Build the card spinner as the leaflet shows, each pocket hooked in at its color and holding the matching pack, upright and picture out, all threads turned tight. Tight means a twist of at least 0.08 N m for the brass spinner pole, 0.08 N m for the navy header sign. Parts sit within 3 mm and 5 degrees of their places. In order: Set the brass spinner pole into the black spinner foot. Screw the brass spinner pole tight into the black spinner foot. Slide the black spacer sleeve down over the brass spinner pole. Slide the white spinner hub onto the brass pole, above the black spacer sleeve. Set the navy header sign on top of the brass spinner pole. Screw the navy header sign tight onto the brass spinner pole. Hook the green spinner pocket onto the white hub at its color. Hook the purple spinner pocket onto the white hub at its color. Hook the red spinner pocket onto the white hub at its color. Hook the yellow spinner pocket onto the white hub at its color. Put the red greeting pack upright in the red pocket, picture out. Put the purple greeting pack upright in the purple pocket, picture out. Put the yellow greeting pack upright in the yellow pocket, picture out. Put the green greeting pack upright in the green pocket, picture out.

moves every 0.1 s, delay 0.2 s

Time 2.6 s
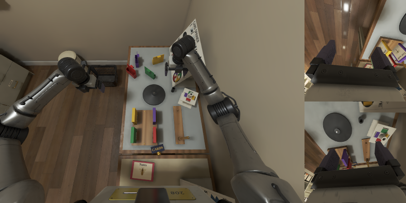C570 R533633344500600500600500500094e578616283 L419638320500600500600500500094e369599255

hold
R500498500 L500498500
R500492500e500492500 L500492500e500492500
R500485500e500484500 L500485500e500484500
R500478501e500478500 L500478501e500478500
R500474500e500477501 L500474500e500477501
R500473500e500477501 L500473500e500477501
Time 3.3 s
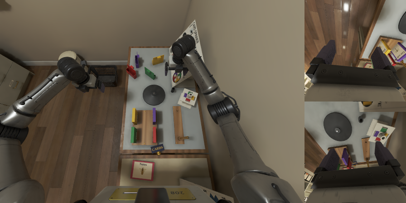C569 R535630340500600500600500500094e581614279 L421635316500600500600500500094e371596252

R500476500e500478501 L500476500e500478500
R500479500e500479500 L500479500e500479500
R500480500e500479500 L500480500e500479500
R500480500e500479500 L500480500e500479500
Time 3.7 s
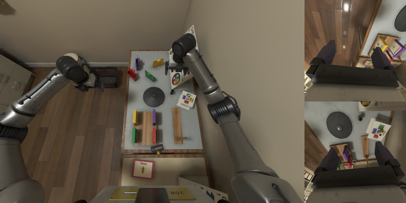C569 R535630347500600500600500499094e579615286 L420635323500600500600500499094e369597260

R500480500e500479500 L500480500e500479500
R500479500e500479500 L500479500e500479500
R500480500e500480500 L500480500e500480500
R500481500e500481499 L500482500e500481499
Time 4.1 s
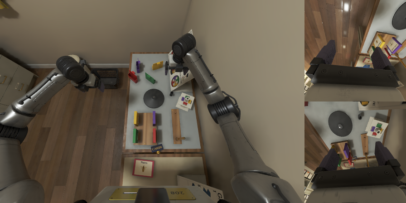C569 R534631345500600500600500501094e580615285 L420635320500600500600500501094e370597256

R500486500e500482498 L500487500e500482499
Re500489498 L500493500
hold
hold
